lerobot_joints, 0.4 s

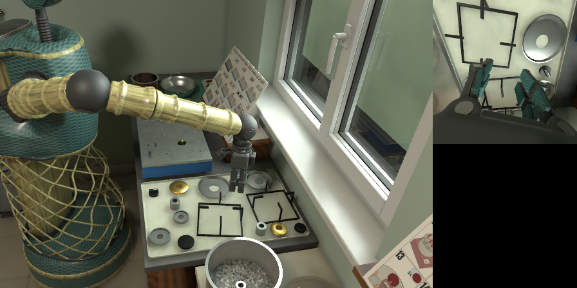R joints 121 29 42 83 -56 -66 30, 868 -218 136, 0 1 -100, -7 100 1, 56. Torso joints 554. Base. Camera 982 -1243 1006, -16 81 -57, 97 23 5
{"j1.pos": 121.2, "j2.pos": 28.9, "j3.pos": 42.5, "j4.pos": 82.6, "j5.pos": -55.5, "j6.pos": -66.2, "j7.pos": 30.3, "grip.pos": 50, "t1.pos": 553.6, "forward.pos": 0.0, "left.pos": 0.0, "turn_left.pos": 0.0}

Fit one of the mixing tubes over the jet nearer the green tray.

{"j1.pos": 113.6, "j2.pos": 27.4, "j3.pos": 44.4, "j4.pos": 64.3, "j5.pos": -54.7, "j6.pos": -70.9, "j7.pos": 16.6, "grip.pos": 50, "t1.pos": 553.6, "forward.pos": 0.0, "left.pos": 0.0, "turn_left.pos": 0.0}
